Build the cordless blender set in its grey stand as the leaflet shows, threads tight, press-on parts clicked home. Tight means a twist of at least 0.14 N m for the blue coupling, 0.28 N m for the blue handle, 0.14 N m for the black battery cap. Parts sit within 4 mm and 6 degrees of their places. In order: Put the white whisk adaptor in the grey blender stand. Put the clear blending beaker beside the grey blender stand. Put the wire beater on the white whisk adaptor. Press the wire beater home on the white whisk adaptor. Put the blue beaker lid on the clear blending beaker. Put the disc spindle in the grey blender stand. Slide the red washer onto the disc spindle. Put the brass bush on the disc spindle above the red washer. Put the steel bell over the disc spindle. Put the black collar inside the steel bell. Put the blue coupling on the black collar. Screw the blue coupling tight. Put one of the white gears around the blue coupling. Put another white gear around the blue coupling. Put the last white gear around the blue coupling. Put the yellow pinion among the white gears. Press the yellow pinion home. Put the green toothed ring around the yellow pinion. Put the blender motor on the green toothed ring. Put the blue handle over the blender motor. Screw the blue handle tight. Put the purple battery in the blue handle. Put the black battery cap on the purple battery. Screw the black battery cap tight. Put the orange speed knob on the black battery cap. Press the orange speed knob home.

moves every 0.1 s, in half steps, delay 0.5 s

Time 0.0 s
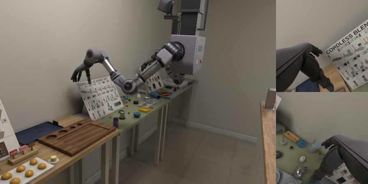C514 R527577760500600500413500549096t515488623i526605624m505606625r484606622l460602603e601586728 L408577605500600500587500451096t515512623i526395624m505394625r484394622l460398603e491575570

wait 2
Rr501490501l500498501
Rr504458494l505476507
Rr505437467l511447495
Rr503451447l512441467
Rr501480455l507464454
Rl501492468
Rr500501493l499502486
Rl500501494
Rr500500499 L517510496501500504500t500497501i500503501m500504500r500504500l501503501
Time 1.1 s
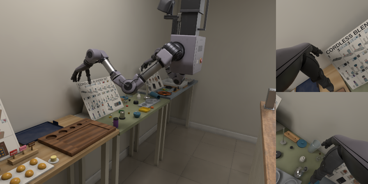C514 R527577760500600500413500549096t515488623i526605624m505606625r489548601l470558605e601586728 L408577605500600500587500451096t515512623i526395624m505394625r484394622l460398603e491575570

L548526488500502510500t500493501i499507501m500507500r501507500l501505503
L574538481501502513500t500490501i499510501m500510500r501510500l501507503
L586540479503502515500t500490500i499510500m500510500r501510500l501506503
L586550488504506517500t500490500i499509500m500511500r501510500l501505502
L578562500506508522500t500490500i499509500m500511500r501510500l501506502
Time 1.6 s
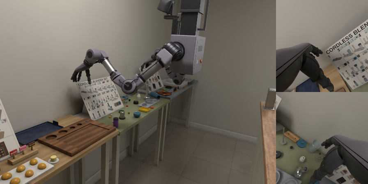C514 R526577760500600500413500549096t515488623i526605624m505606625r489540566l473538561e601586728 L408577605500600500587500451096t515512623i526395624m505394625r484394622l460398603e491575570

L576568508509508524500t500489500i499510500m500511500r501510500l502508502
L581568511511508525500t500489500i499510500m500510500r501511500l502509501
L586558510511510525500t500489500i499510500m500510500r501511500l502509501
L587546512513512525500t500497500i500504500m500505500r500505500l501505500
L589534515515512526500t500498500i500504500m500504500r500503500l501505500
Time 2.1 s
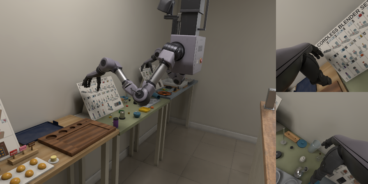C514 R527577760500600500413500549096t515488623i526605624m505606625r489540566l473537560e601586729 L427588601485599502585514448072t515497624i524410626m505410625r485410622l462408608e510583548

L590524517517512528500t500501500m500501500l501505500
L588508517517512528500t500491499i499507499m500503500
L587490514517512526500t500499500i500501500m500501500r500501500l500501500
L578476510516512522500t500497500i500501500m500501500l500501500
L566472506514510519500t500502500i500498500m500499500
